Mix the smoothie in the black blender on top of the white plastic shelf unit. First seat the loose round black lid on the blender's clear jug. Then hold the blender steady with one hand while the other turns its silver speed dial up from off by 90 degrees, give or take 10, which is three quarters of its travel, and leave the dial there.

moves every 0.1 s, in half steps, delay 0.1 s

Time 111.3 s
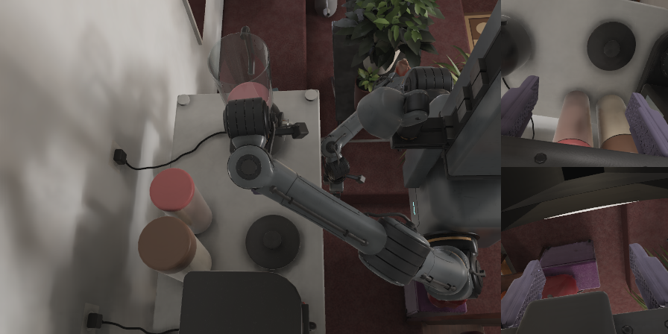C566 R527928403500600500503500600094e575845460 L476722343500600500497500400094e536700293

hold
E501490
E504465
E508433
E510409
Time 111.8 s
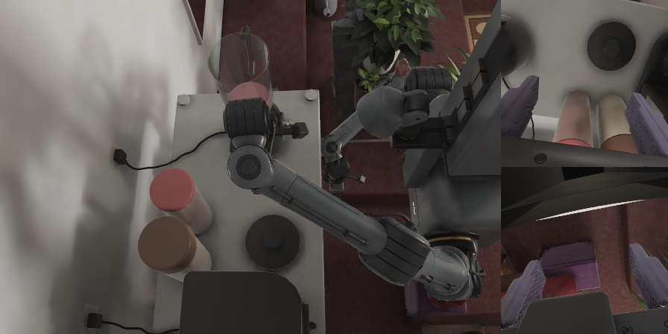C566 R527928403500600500503500600094e575845460 L476722343500600500497500400094e536700293

E511403
E509419
E506449
hold
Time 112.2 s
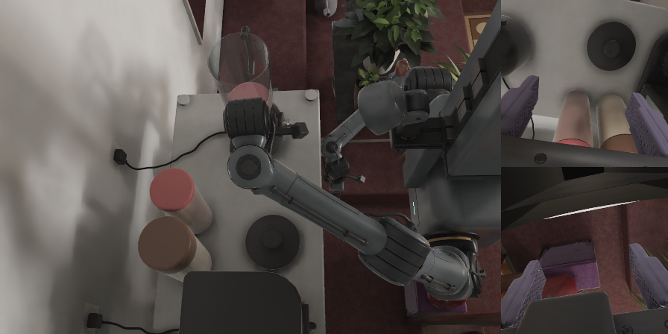C566 R527928403500600500503500600094e575845460 L476722343500600500497500400094e536700293

hold
hold
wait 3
B499499501
B492494504
